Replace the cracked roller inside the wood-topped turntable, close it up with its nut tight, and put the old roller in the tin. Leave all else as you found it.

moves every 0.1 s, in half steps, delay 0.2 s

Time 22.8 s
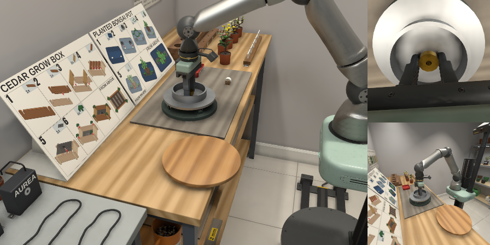C531 R506639530500600500477500403030e592550527

R500500500500392500500
R500500500500392500500
R500500500500392500500
R500500500500394500500
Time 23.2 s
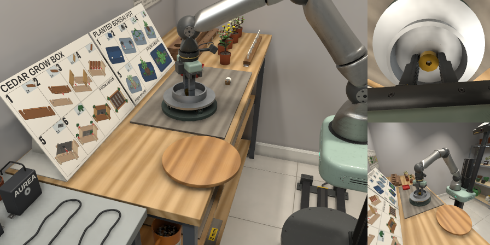C531 R506639530500600500556500417030e592552532

R500500500500394500500
R499500498500392500500
R499500498500392500500e499514533
R500500500500392500500
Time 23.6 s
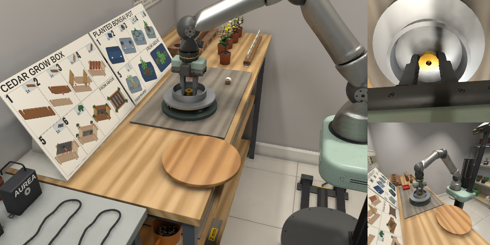C531 R506639530500600500599500485030e592554538

R500500500500392500500
R500500500500392500500
R500500500500396500500
R500500500500416500500
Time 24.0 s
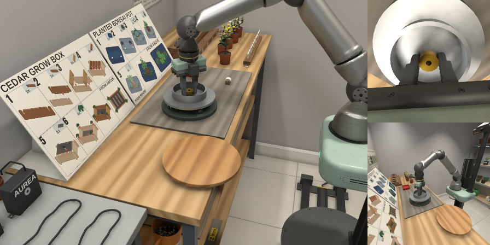C531 R506639530500600500578500562030e592557545

R500500500500438500500
R500500500500466500500
hold
hold
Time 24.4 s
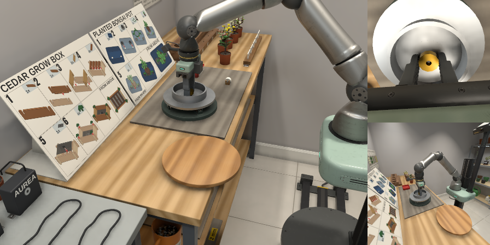C531 R506639530500600500532500595030e592559549

R500500500500500500510
R500500500500500500509
hold
hold
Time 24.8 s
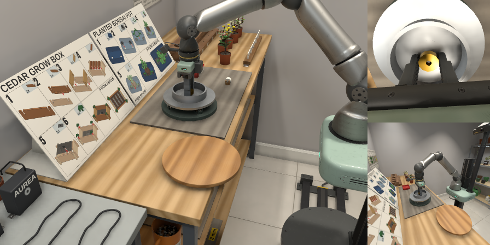C531 R506639530500600500530500595040e592559549

R500500500500504500500
R500500500500524500500
R500500500500548500500
R499500498500574500500e502490484
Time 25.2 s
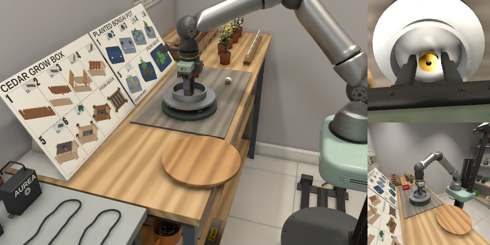C531 R506639530500600500538500593039e592559548

R500500500500596500500
R500500500500606500500
R501498497500608500500
R500500500502608499500
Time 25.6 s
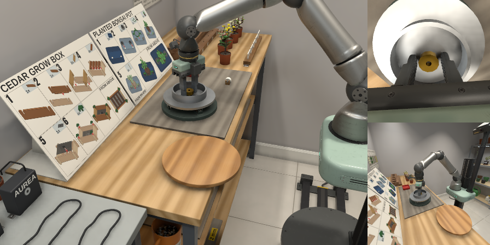C531 R506639530500600500587500549039e592556543

R501500502502608499500
R500500500500608500500
R500500500500608500500
R500500500500608500500
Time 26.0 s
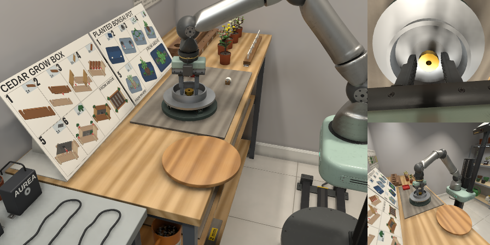C531 R506639530500600500595500469039e592553536

R500500500500606500500
R500500500500606500500e498494481
R498500501500608500500
R500500500500608500500
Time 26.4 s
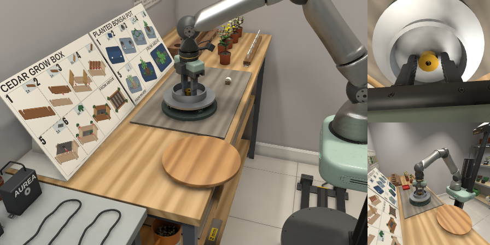C531 R506639530500600500542500409039e592551530

R500500500500608500500
R500500500500608500500
R500500500500608500500
R500500500500608500500
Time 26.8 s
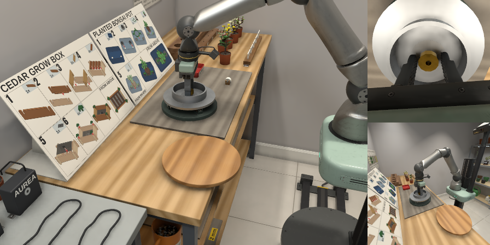C531 R506639530500600500462500408039e591550525

R500500500500608500500
R500500500500606500500
R500500500500606500500
R500500500500608500500
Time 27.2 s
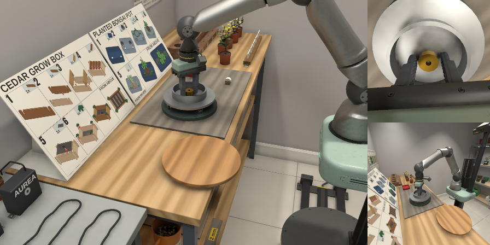C531 R506639530500600500406500465039e591549519

R500500500500608500500
R500500500500608500500
R500500500500608500500e497502482
R500500500500608500500
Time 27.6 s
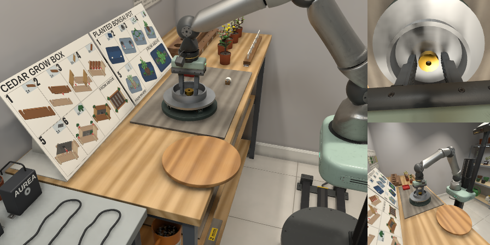C531 R506639530500600500411500545039e590549514

R500500500500604500500
R500500500500584500500
R500500500502560499500
R500500500502532499500
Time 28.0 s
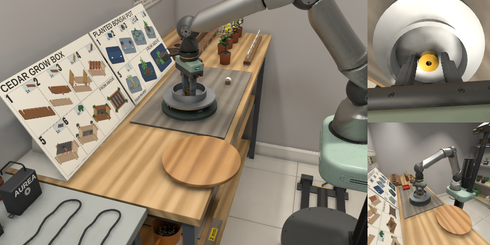C531 R506639530500600500465500594039e589550509

R499500498500510500500
R501500502
hold
hold
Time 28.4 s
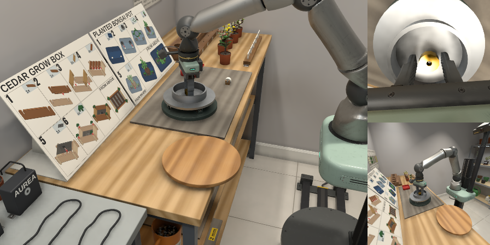C531 R506639530500600500480500598039e589550508

R500500500500500500461
hold
hold
hold
R500500500500496500500
